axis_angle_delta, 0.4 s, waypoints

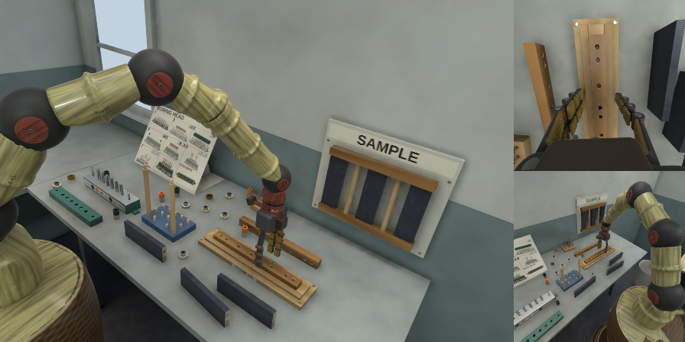R 542 -415 75, -1 -1 -100, -98 20 1, 66. Base. Camera -219 -688 812, 80 35 -48, 44 -89 9

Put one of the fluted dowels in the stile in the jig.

position: 1.7 6.6 2.8; rotation: 0.77 0.59 -0.24 0.1; gripper: 2.0
base: 0.0 0.0 0.0
